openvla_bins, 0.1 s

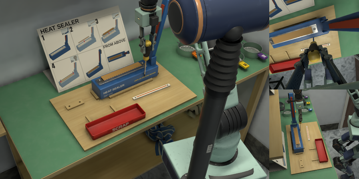R 55 -184 1455, 0 76 65, 84 -35 42, 31. Camera 1806, 2 -75 -66

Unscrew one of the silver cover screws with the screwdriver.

126 126 130 129 128 128 1
